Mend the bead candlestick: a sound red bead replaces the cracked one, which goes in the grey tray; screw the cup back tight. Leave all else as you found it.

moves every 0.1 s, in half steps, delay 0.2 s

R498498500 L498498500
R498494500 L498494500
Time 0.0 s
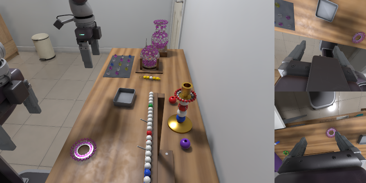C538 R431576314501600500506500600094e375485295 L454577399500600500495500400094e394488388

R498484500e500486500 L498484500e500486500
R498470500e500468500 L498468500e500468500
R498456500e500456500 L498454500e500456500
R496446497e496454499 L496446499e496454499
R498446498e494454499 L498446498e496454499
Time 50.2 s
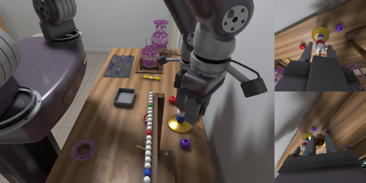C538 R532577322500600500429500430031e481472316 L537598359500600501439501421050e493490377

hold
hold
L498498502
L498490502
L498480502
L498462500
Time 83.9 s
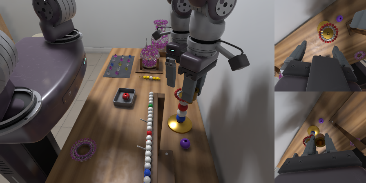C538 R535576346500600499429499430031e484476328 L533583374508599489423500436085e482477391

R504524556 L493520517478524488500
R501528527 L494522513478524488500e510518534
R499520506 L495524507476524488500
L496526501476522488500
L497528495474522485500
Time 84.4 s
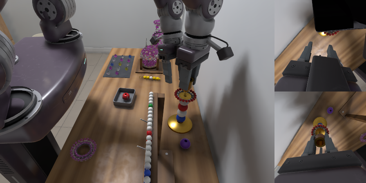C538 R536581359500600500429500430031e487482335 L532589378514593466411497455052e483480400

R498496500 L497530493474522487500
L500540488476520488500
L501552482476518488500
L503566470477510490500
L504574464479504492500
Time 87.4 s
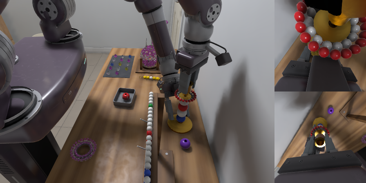C538 R536583359500600500429500430031e488483335 L536618360518573434404500473052e493515400

L498510500
L498512500
hold
hold
R500506498
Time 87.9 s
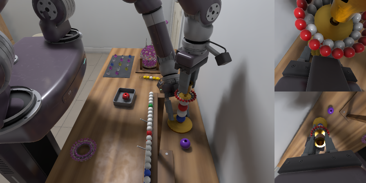C538 R536583359501600500429501430031e488483335 L537619360519572434404500473052e494517400

R500510498500506502500 L496514499
R500508500500544500500
R498502500500588500500 L496512499
R498502498500610500500
R498500498498616500500 L496510499
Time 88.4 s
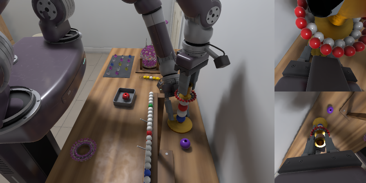C538 R536585359500600500416500446031e489484335 L537619360519572433404500473052e494517401

R498502498498616500500
R498502498498614500500
R498502498498616502500
R498502498498616502500
R498502498498614502500
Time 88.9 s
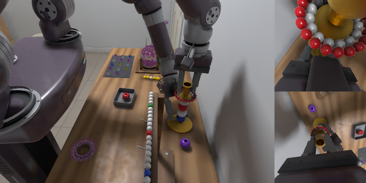C538 R536585359501600500410500544031e488484335 L537619360519572433404500473052e494517401

R498502498498614502500
R498502498500616502500
R498502498500616502500
R498500498498616502500
R498500498500616502500
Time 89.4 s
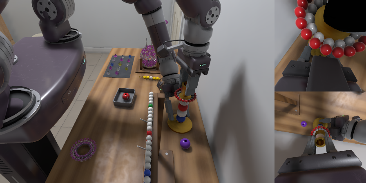C538 R536585359501600500492500600031e488484335 L537619360519572433404500473052e494517401

R498500498500614502500 L496512499
R498500498500614502500
R498502498500614502500
R498502498500614502500 L496510499
R498500498500616502500
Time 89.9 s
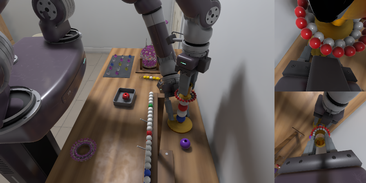C538 R536585359501600500582499557031e488484335 L537619360519572433404500473052e494517401

R498500498500616502500
R498500498500616502500 L496512499
R498500498500608502500
R498500498500570502500
hold
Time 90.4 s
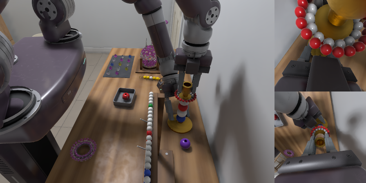C538 R536585359501600500591499459031e488484335 L537619360519572433404500473052e494517401

hold
hold
R498502498500502502512
R498502498500498502500
R498502498500458502500
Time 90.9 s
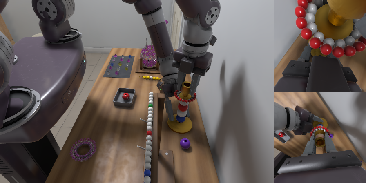C538 R536585359501600500580499440031e488484335 L537619360519572433404500473052e494517401

R498502498500414502500
R498502500500388502500
R500498500502384500500
R498498500502384500500 L496510497
R498498500500386500500
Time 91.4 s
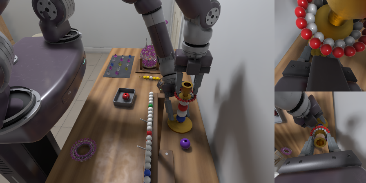C538 R536585359500600500600500507043e489484336 L537619360519572433404500473052e494517401

R500498500500386500500
R500498500500386500500
R498498498502386500500
R498500498502386500500
R500500498500386500500
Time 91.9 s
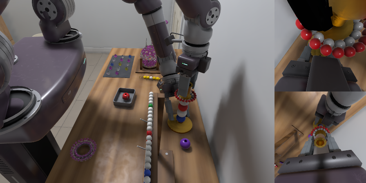C538 R536585359500600500545500589043e488484335 L537619360519572434404500473052e494517400

R500500500500384500500
R498498500500384500500
R498498500500384500500 L496512499
R500498500500384500500
R500500500502386500500
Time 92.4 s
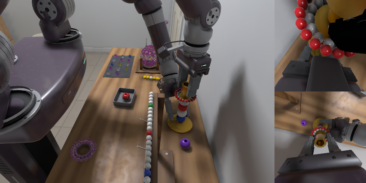C538 R536585359500600500446500584043e488484336 L537619360519572434404500473052e494517400

R500500500502386500500
R498500498500386500500
R498498498500384498500
R498498500500386500500 L496510497
R500498500500386500500
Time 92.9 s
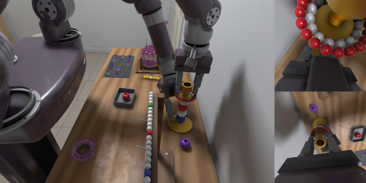C538 R536585359500600500400500497043e489484335 L537619360519572433404500473052e494517401

R500500500502392500478
R500500500502426500500
R498498498500474500500
R498498498500536498500
R498498498500586500500
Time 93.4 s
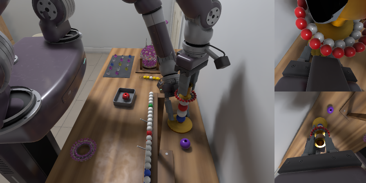C538 R536585359500600500427500431031e489484336 L537619360518572434404500473052e494517400

R498498498498610500500
R498498498498616500500
R498498498498614500500
R498498498498616502500
R498498498498616502500
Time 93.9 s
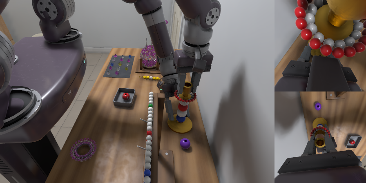C538 R536585359501600501401500515031e488484335 L537619360519572434404500473052e494517400

R498498498498616502500
R498498498498614502500
R498498498498614502500 L496512499
R498498498500616502500
R498498498500614502500
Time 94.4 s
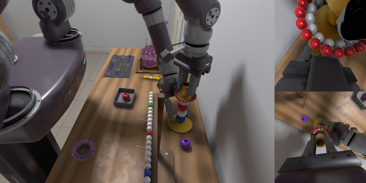C538 R536585359500600500463500593031e489484335 L537619360519572434404500473052e494517400

R498498498498614502500
R498498498498614502500
R498498498500614502500
R498498498500616502500
R498498500498616502500
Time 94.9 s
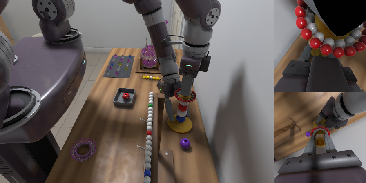C538 R536585359500600501560499580031e489484335 L537619360519572433404500473052e494517401

R498498500498614502500
R498498500500614502500
R498498500500614502500
R498498500500614502500 L496510497
R498498500500606502500
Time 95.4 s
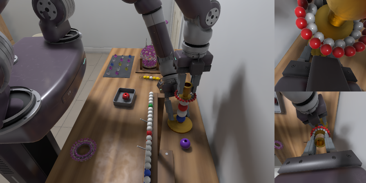C538 R536585359501600500599499488031e488484335 L537619360519572433404500473052e494517401

R498498500500568502500
R498498500500528502500
hold
hold
R498498500500504502512
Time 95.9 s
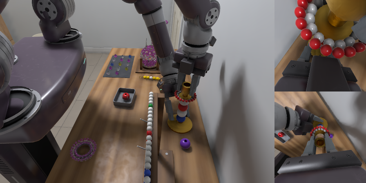C538 R536585359501600500581499441031e488484335 L537619360518573434404500473052e494517400

R498498500500498502500
R498498500500458502500
R498500498500414502500 L496512499
R500500498502390500500
R500500498502386500500
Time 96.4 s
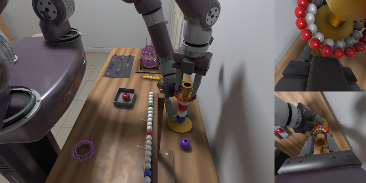C538 R536585359500600500594500466043e489484336 L537619360519572434404500473052e494517400

R500500500500386500500
R498498500500384500500
R498498500502386500500
R500498500502386500500
R500500500500384500500
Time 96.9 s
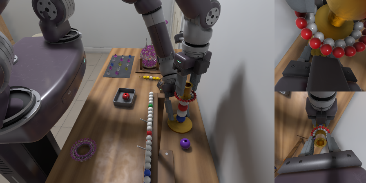C538 R536585359500600500577500563043e489484335 L537619360519572433404500473052e494517401

R500500500500386500500 L496510499
R498500498500384500500
R498498498502386500500
R498498500502384500500
R500498500500386500500
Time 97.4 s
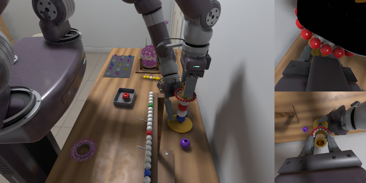C538 R536585359500600500485500599043e489484335 L537619360519572433404500473052e494517401

R500500500500386500500
R498500500500386500500
R498498500502386500500 L496512499
R500498500502386500500
R500498500500386498500
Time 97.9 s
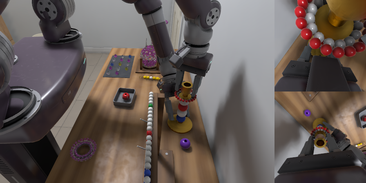C538 R536585359500600500407500538043e489485336 L537619360519572433404500473052e494517401

R500500498500384498500
R498500500500386500500
R498500500500392500479
R500498500500428500500
R500498500502474500500
